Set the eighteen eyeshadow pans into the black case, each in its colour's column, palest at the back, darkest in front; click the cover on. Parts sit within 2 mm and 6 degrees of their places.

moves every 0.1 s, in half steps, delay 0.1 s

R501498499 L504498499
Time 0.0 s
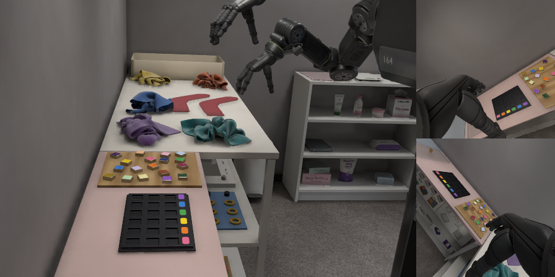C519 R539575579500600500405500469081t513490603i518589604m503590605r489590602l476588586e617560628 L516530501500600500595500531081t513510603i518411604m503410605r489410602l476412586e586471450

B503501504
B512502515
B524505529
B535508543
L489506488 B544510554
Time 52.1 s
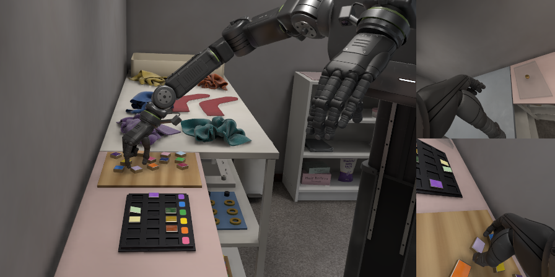C519 R454625544500600499423500436022t513515605i513563606m505536562r492534555l482532550e526536582 L545543391500600500575500567081t513510603i518411604m503410605r489410602l476412586e627474374

R501512499t500505500i500494500
Rt500505500i500494500
R503500500500500500500t500505500i500493500
Rt500502499i500497499
R504496502t500506498i500493497r500500499l500501499
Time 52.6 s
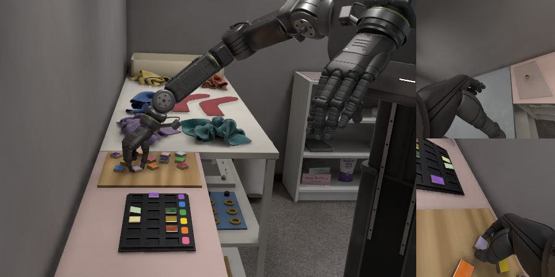C519 R454627544499600500424500435013t513521605i513556606m505536562r492534555l482532550e526539581 L545543391500600500575500567081t513510603i518411604m503410605r489410602l476412586e627474374

R504484502t500510497i501489496m500500497r500500497l500500498
R504470499500498500500i501491498
R503468489500490500500t501510498l501500498
R505474476500480500500m500500497r500500498l501500498
R508484461500470500500r500500498
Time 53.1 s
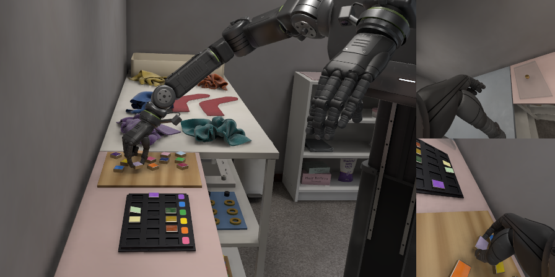C519 R454623542500600500427500432012t513521604i512555606m505536558r492534552l483533547e526536582 L545543391500600500575500567081t513510603i518411604m503410605r489410602l476412586e627474374

R512490445500462500500i502490497m500500497r499500498l500500498e489514488
R513494434500458500500e481516482
R513494426500454500500m500500497r500500498l500500498e477518478
R515496421500452500500e476524473
R515496419500450500500e476528471
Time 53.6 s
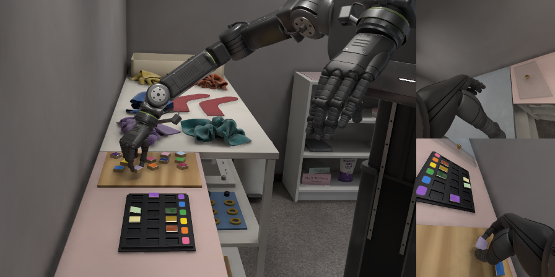C519 R456622529500600501450500413012t513521604i513555605m506536554r492534549l482533545e523540578 L545543391500600500575500567081t513510603i518411604m503410605r489410602l476412586e627474374

R517496420500450500500i501491498m500501499r500501498l500501499e473532468
R515496421497452500500e473532465
R515496421497452500500e475536461
R515496421497452500500
R515496424500454500500
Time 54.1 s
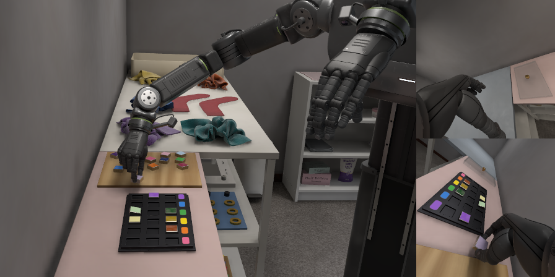C519 R459622513500600500483500401013t513521604i513555606m506537553r492535548l482534543e518546571 L545543391500600500575500567081t513510603i518411604m503410605r489410602l476412586e627474374

R513498431500456500500
R511498444500462500500
R509500459500468500500
R505508476500478500500
R503518489
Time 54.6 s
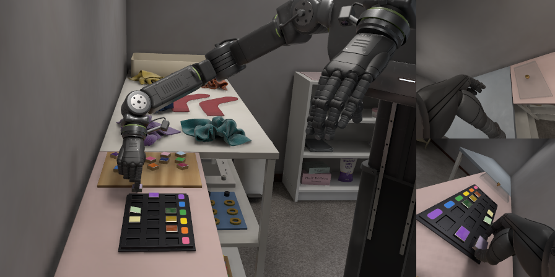C519 R461623502500600500509500400013t513521604i513555606m506537553r492535548l482534543e514553563 L545543391500600500575500567081t513510603i518411604m503410605r489410602l476412586e627474374

R504520496
R503516500
hold
hold
hold
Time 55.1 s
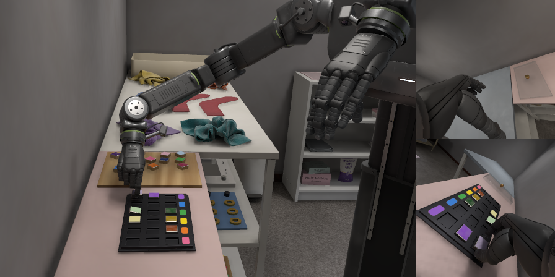C519 R461626502500600500511500401013t513521604i513555606m506537553r492535548l482534543e514555561 L545543391500600500575500567081t513510603i518411604m503410605r489410602l476412586e627474374

hold
R503502500t500505499i500495499
R503506500t501500500i500499500
Rt500499500i500501500
Rt500498500i500502500
R503488500t500498500
R503476500500502500500t500497500i501503500
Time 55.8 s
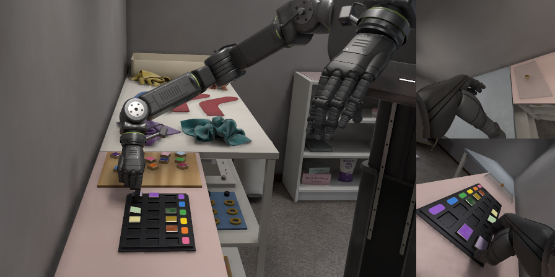C519 R461627502500600500511500401016t513519605i513557606m506537553r492535548l482534543e514555561 L545543391500600500575500567081t513510603i518411604m503410605r489410602l476412586e627474374

R498466504500510500500t500494500i500508500m500499503r500500502l500500502
R497464511500520500500t500496500m500500505r500499503l500499503
R493470520499530501500m500500505
R490480528499536501500m500500505r500499505l500500504
R487488533500542500500m500500504l500500503
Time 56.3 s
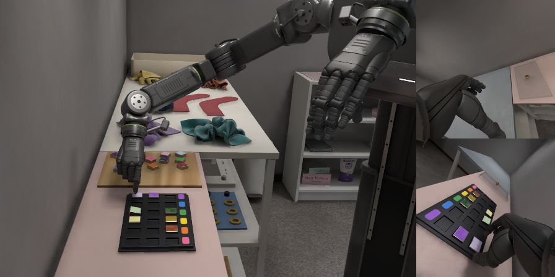C519 R460622503500600500502500400024t513514605i513565606m506537558r492534550l482533546e515551565 L545543391500600500575500567081t513510603i518411604m503410605r489410602l476412586e627474374

R485492538500544500500i500499500m500500503
R484494539500546500500l500500501
R485496540500546500500r500500501l500500501e506464527
R484496542500548500500
R484498542500548500500
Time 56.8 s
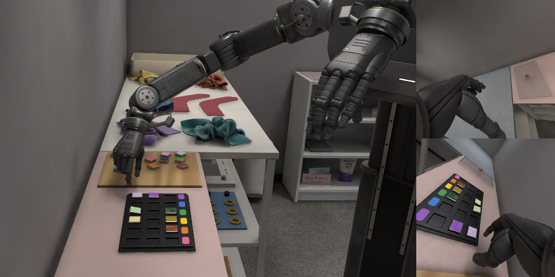C519 R456620512500600500468500405024t513514605i513564606m506537562r492533555l482533550e517543572 L545543391500600500575500567081t513510603i518411604m503410605r489410602l476412586e627474374

R484498542500548500500
R484498542501546501500
R483498540501546501500
R484498539501546501500
R485498540500546500500
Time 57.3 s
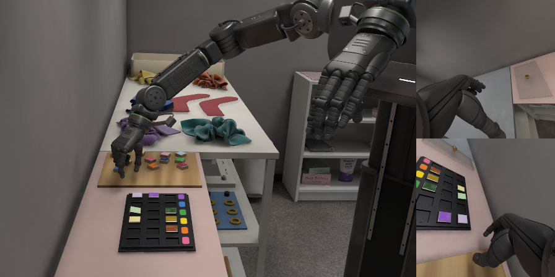C519 R452620520500600500438500422024t513514605i513564606m506537562r492533555l482533550e516535575 L545543391500600500575500567081t513510603i518411604m503410605r489410602l476412586e627474374

R485498540499546501500
R484496539499546501500
R484496539499548501500
R483496540500548500500
R482498543501550501500
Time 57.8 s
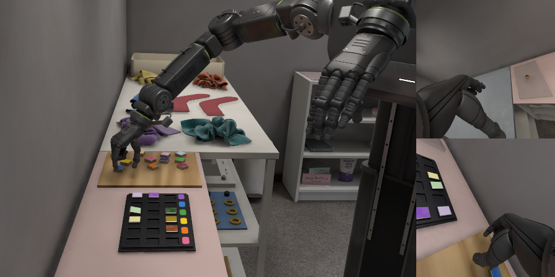C519 R449620527500600499418500443024t513514605i513564606m506537562r492533555l482533550e516532577 L545543391500600500575500567081t513510603i518411604m503410605r489410602l476412586e627474374

R482498543501548501500
R484500545501548501500
R485500543501548501500
R484502542500548500500e523544493
R485502538500546500500e516540488
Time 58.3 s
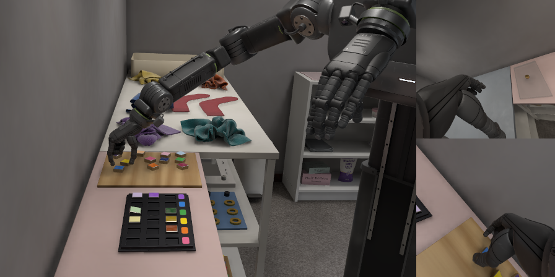C519 R444620537500600500403500477024t513514605i513564606m506537562r492533555l482533550e526545578 L545543391500600500575500567081t513510603i518411604m503410605r489410602l476412586e627474374

R487504533500544500500e512536486
R490508528501538501500
R493510520501532501500
R497514511501522501500
R501516504
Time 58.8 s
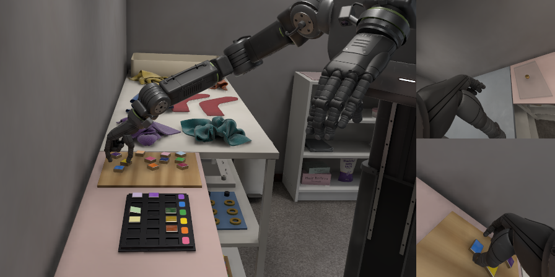C519 R441622543500600500400500505024t513514605i513564606m506537562r492533555l482533550e528552575 L545543391500600500575500567081t513510603i518411604m503410605r489410602l476412586e627474374

R501512501
hold
hold
hold
hold
